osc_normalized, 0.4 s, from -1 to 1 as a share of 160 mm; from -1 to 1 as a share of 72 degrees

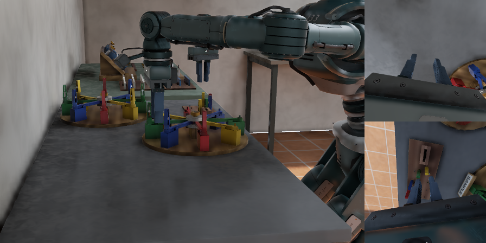R 419 -392 150, 0 0 -100, 83 56 0, 19. L 520 303 171, 1 0 -100, 24 -97 0, 40. Base. Camera 406 1376 427, 5 -97 -24, -100 -5 0

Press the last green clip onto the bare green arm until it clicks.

[-0.075, -0.159, -0.338, 0.005, 0.001, -0.150, 0.66, 0.000, 0.000, 0.000, 0.000, 0.000, 0.000, 0.27, 0.000, 0.000, 0.000]
